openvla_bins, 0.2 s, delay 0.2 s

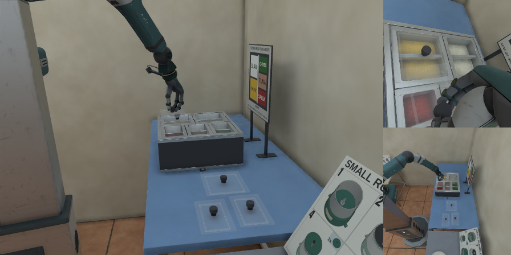R -85 -86 1280, -17 98 9, 67 4 74, 17, tips 15 30 124, 24 63 125, 6 62 125. Base. Camera 1326, -4 -95 -30

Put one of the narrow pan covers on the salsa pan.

129 146 130 128 130 130 7 128 128 128 128 128 128 128 128 128 128 128 128
